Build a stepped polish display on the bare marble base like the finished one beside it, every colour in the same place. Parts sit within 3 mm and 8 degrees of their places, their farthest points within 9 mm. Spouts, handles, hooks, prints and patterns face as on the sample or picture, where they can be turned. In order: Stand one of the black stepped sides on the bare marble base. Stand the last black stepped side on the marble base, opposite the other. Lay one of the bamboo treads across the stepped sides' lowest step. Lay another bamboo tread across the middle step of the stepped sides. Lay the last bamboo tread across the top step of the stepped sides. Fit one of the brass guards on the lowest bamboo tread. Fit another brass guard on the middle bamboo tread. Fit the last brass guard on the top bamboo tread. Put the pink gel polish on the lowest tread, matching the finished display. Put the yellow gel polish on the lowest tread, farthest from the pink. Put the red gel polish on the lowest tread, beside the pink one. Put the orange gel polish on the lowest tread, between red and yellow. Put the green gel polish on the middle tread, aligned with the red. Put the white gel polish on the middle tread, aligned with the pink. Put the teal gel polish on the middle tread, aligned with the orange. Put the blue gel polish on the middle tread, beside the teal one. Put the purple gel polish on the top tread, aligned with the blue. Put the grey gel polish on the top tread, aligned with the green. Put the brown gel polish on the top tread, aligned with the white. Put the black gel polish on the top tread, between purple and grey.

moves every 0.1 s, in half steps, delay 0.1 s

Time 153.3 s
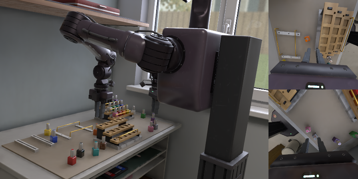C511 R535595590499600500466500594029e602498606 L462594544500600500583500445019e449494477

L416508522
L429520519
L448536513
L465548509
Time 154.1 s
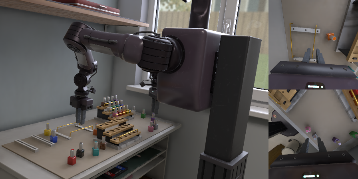C511 R535595590500600500466500594029e602498606 L441606550500600500583500445019e450502483

hold
hold
hold
L503512497500502500500
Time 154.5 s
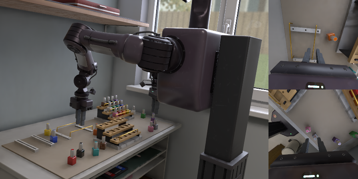C511 R535595590499600500466500594029e602498606 L441607550500600500583500445019e450503484

L503526497500504500500
L503534497
L500530497500502500481
L502522496500502500500
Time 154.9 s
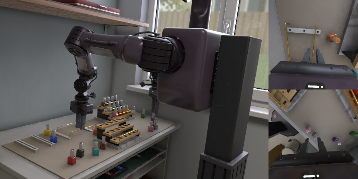C511 R535595590500600500466500594029e602498606 L442613550500600500582500443019e451506485

L502510496
L502504496
hold
hold
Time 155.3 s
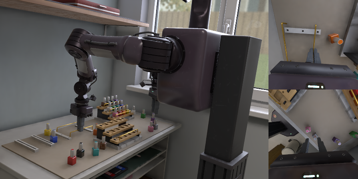C511 R535595590499600500466500594029e602498606 L442616550500600500582500442002e451508486

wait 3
L500482497
L500460497
L502436499
L506422495
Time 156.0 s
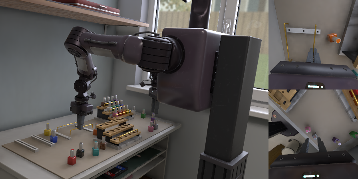C511 R535595590500600500466500594029e602498606 L442612550500600500582500442002e451506485

L518424493
L533442490e502460490
L558462485e502472493
L578476480499498498500
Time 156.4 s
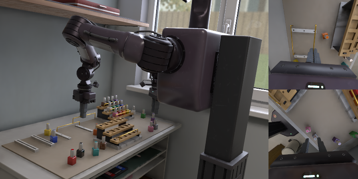C511 R535595590500600500466500594029e602498606 L444598549500600500582500442002e450496481

L591484477
L597488475
L600490472499498498500
L600492472
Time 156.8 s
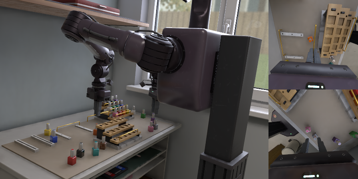C511 R535595590500600500466500594029e602498606 L465593545500600500582500443002e449493478

L595492476500498497500
L587496478
L568508481
L546522486
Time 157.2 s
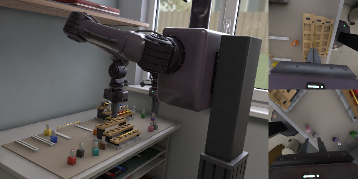C511 R535595590499600500466500594029e601498606 L486591539501600500583499444002e450494480

L525530492
L510532494500498500500
L502522496
L500512497
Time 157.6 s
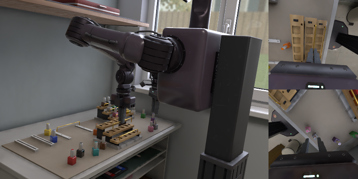C511 R535595590500600500466500594029e601498606 L492597538501600499584499445002e451498484

hold
hold
hold
L499504498
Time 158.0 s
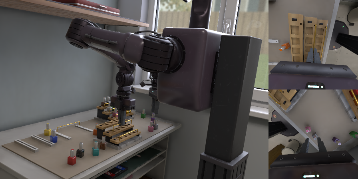C511 R535595590500600500466500594029e601498606 L492599538501600499584499445002e451499484

L499512498501500502500
L499514498
L499510498501500502500
L500506497
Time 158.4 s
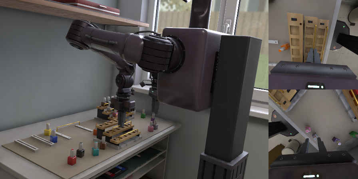C511 R535595590500600500466500594029e601498606 L492601538500600500584500445002e451500485

hold
hold
hold
L500504497
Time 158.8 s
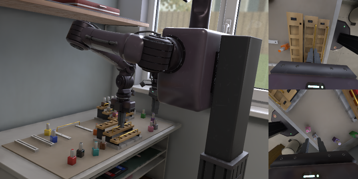C511 R535595590499600500466500594029e601498606 L492602538500600500584500445002e452500485

L500510497
L500512497
L500512497
L500510497
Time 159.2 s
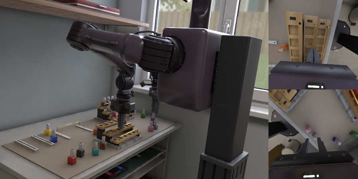C511 R535595590499600500466500594029e601498606 L492603538500600500584500445002e452501485

hold
hold
L500504497
L500500497500500500512
hold
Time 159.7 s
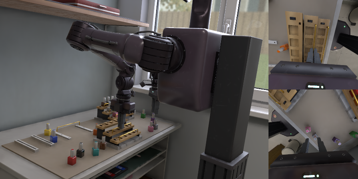C511 R535595590500600500466500594029e601498606 L492603538500600500584500445002e452501485

hold
hold
L502498499
hold
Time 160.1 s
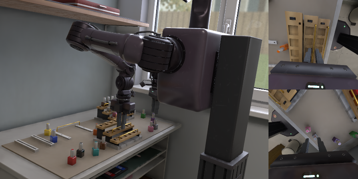C511 R535595590500600500466500594029e601498606 L492603538500600500584500445014e452501485

hold
hold
L500480497e500484497
L497462497e499474493
L492458499e498474489
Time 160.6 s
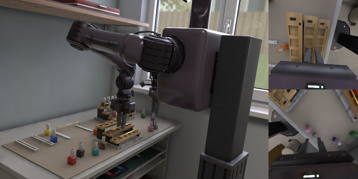C511 R535595590500600500466500594029e601498606 L492602538500600500584500445014e452500485

L480464504500500500505
L458478512
L432490522
L413498527500502500500
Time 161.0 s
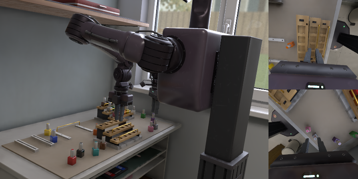C511 R535595590499600500466500594029e601498606 L487594540500600500584500445017e451495482

L403500531
L401500532
L401498532
L401498532
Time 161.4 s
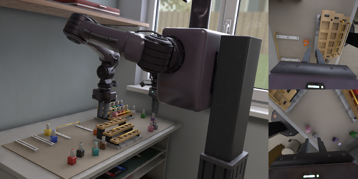C511 R535595590500600500466500594029e601498606 L466594547500600500583499444019e450495481

L401498532501502502500
L398498532
L400500531
L407506530
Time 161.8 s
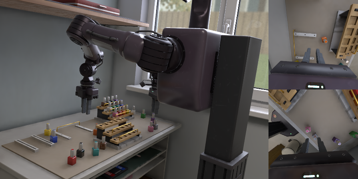C511 R535595590500600500466500594029e602498606 L444594555500600500583500444019e453496486

L416514528501502502500
L436532521
L458546512
L478548505
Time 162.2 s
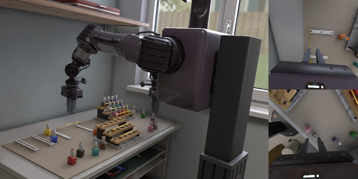C511 R535595590500600500466500594029e602498606 L426598562500600500582499443019e460505498

L492538499e528554526
L499524496e519536516
L502514493e511520509
hold
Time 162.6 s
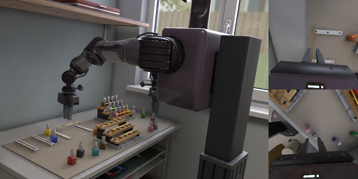C511 R535595590499600500466500594029e602498606 L422607563500600500582500443019e465514503

hold
hold
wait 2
L505498490
hold
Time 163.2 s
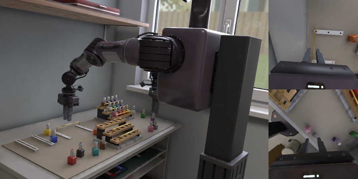C511 R535595590500600500466500594029e602498606 L422608563500600500582500443019e465515503

hold
hold
L503512492
L503526492
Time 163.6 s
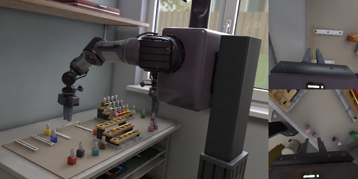C511 R535595590500600500466500594029e602498606 L422608563500600500582500443019e465514503

L502532493
L502528493502500499481
L502520493
L502510493
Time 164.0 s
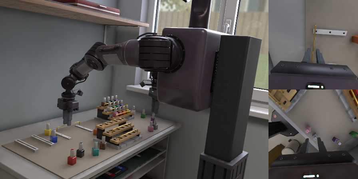C511 R535595590500600500466500594029e602498606 L422614563501600500582500443019e467519504

hold
hold
hold
hold
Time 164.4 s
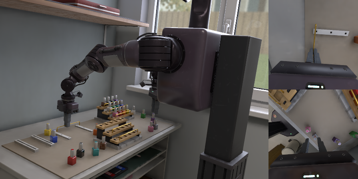C511 R535595590499600500466500594029e602498606 L422616563501600500582500443002e467521504

hold
L502480493
L503460492
L505444490
L512438490
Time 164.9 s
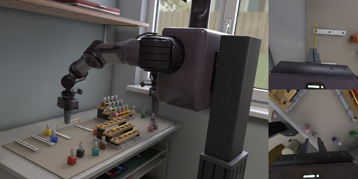C511 R535595590500600500466500594029e602498606 L422610563500600501582500443002e465517503

L528444484500498500500
L547458478
L570468474
L586472471499500498500
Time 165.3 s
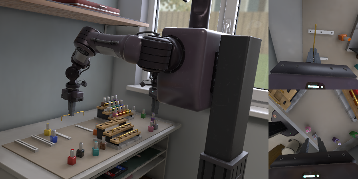C511 R535595590500600500466500594029e602498606 L429599560500600501583501444002e457505494

L595474469
L596474468
L596474468499498498500
L596474468
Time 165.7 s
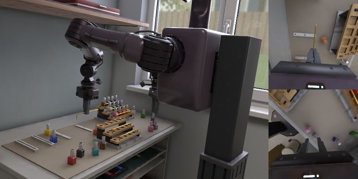C511 R535595590499600500466500594029e602498606 L450594553500600500583500444002e451499484

L596476468e501476492
L595476469500500497500e505472496
L589476471
L580482473499498498500e507484505
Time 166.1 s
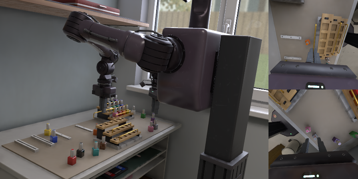C511 R535595590500600500466500594029e601498606 L471588547500600500583500444002e450494480

L560500478499498498500e510482512
L539516485e509494513
L522526492
L509528495
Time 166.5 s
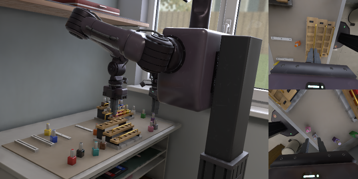C511 R535595590500600500466500594029e601498606 L482589543501600500584499445002e452490481

L503522495
L502512496
hold
hold
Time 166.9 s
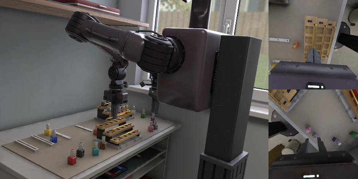C511 R535595590500600500466500594029e601498606 L483594543501600500584499445002e452493483

hold
L500500497
L499500498
L497500500
L498500501
hold
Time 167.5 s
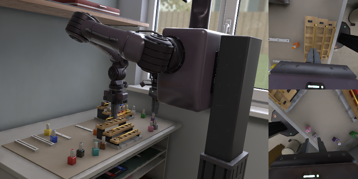C511 R535595590500600500466500594029e601498606 L483594543501600500584499445002e452493483

hold
L500504497501500502500
L500512497500500503500
L502514496
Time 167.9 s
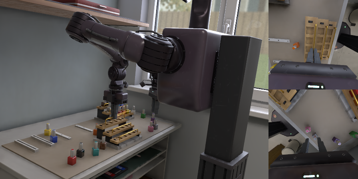C511 R535595590500600500466500594029e601498606 L483594543501600500584499445002e452494483

L500510497
hold
L499502496
hold
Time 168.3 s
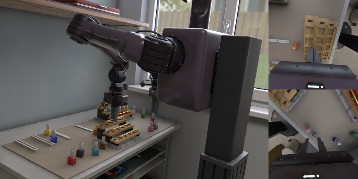C511 R535595590499600500466500594029e601498606 L483597543500600500584500445002e452495484

hold
L499506496
L499510496
L500514497
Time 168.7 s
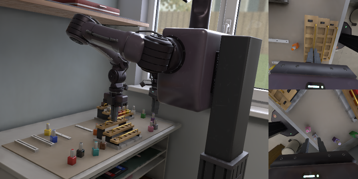C511 R535595590499600500466500594029e601498606 L483597543500600500584500445002e452495484

L502514496
hold
hold
L500506494
L502500496500500500512
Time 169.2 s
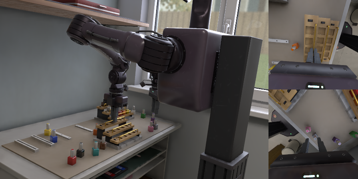C511 R535595590499600500466500594029e601498606 L483598543500600500584500445002e452496485

hold
hold
hold
hold
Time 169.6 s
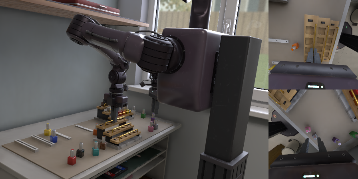C511 R535595590500600500466500594029e601498606 L483598543500600500584500445002e452496484

L500498497
hold
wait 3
L500498497
hold
